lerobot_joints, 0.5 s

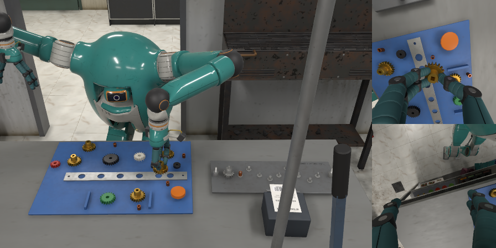R joints 137 111 -72 131 128 -107 -34, 301 -319 211, 0 0 -100, 0 100 0, 126, tips 0 -75 146, 12 74 147, -12 74 147. L joints 137 86 -105 102 -69 83 39, 503 311 103, 1 -1 -100, 100 -1 1, 12, tips 0 15 145, 12 -15 146, -12 -13 146. Torso joints 390. Base. Camera 1402 625 902, -80 -20 -56, -24 97 0
{"right_j1.pos": 137.3, "right_j2.pos": 111.1, "right_j3.pos": -72.1, "right_j4.pos": 131.4, "right_j5.pos": 128.1, "right_j6.pos": -107.4, "right_j7.pos": -33.6, "right_grip.pos": 100, "right_thumb_x.pos": 0.0, "right_thumb_y.pos": -74.9, "right_thumb_z.pos": 145.6, "right_index_x.pos": 11.5, "right_index_y.pos": 73.7, "right_index_z.pos": 146.7, "right_middle_x.pos": -11.5, "right_middle_y.pos": 73.7, "right_middle_z.pos": 146.7, "left_j1.pos": 136.7, "left_j2.pos": 86.1, "left_j3.pos": -105.0, "left_j4.pos": 102.0, "left_j5.pos": -69.0, "left_j6.pos": 83.4, "left_j7.pos": 38.9, "left_grip.pos": 9, "left_thumb_x.pos": 0.0, "left_thumb_y.pos": 15.0, "left_thumb_z.pos": 144.6, "left_index_x.pos": 11.5, "left_index_y.pos": -14.6, "left_index_z.pos": 146.4, "left_middle_x.pos": -11.5, "left_middle_y.pos": -12.7, "left_middle_z.pos": 145.8, "t1.pos": 390.3, "forward.pos": 0.0, "left.pos": 0.0, "turn_left.pos": 0.0}

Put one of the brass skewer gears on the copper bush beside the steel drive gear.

{"right_j1.pos": 137.4, "right_j2.pos": 111.0, "right_j3.pos": -72.0, "right_j4.pos": 131.3, "right_j5.pos": 128.1, "right_j6.pos": -107.6, "right_j7.pos": -33.5, "right_grip.pos": 100, "right_thumb_x.pos": 0.0, "right_thumb_y.pos": -74.9, "right_thumb_z.pos": 145.6, "right_index_x.pos": 11.5, "right_index_y.pos": 73.6, "right_index_z.pos": 146.8, "right_middle_x.pos": -11.5, "right_middle_y.pos": 73.6, "right_middle_z.pos": 146.8, "left_j1.pos": 135.5, "left_j2.pos": 107.3, "left_j3.pos": -104.8, "left_j4.pos": 102.5, "left_j5.pos": -73.8, "left_j6.pos": 90.1, "left_j7.pos": 24.7, "left_grip.pos": 0, "left_thumb_x.pos": 0.0, "left_thumb_y.pos": 1.0, "left_thumb_z.pos": 138.7, "left_index_x.pos": 11.5, "left_index_y.pos": -2.8, "left_index_z.pos": 142.1, "left_middle_x.pos": -11.5, "left_middle_y.pos": -1.9, "left_middle_z.pos": 141.7, "t1.pos": 389.7, "forward.pos": 0.0, "left.pos": 0.0, "turn_left.pos": 0.0}
